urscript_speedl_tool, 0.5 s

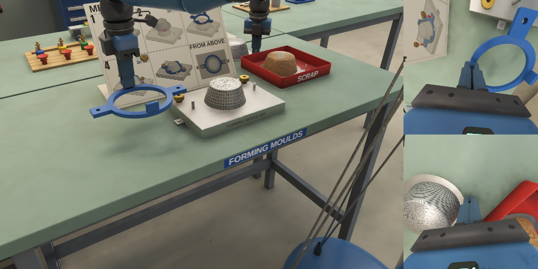R 198 462 1275, 0 100 0, 96 0 -27, 4. L -193 357 795, 0 100 0, 51 0 -86, 7. Base. Camera 478, -1 55 84, 100 2 0

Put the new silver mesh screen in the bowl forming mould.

speedl(in_tool([0.000, 0.000, -0.046, 0.00, 0.00, 0.00]), a=5) # right
rq_move(255) # right
speedl(in_tool([0.000, 0.000, 0.000, 0.00, 0.00, 0.00]), a=5) # left
rq_move(255) # left
set_base([0.000, 0.000, 0.000])
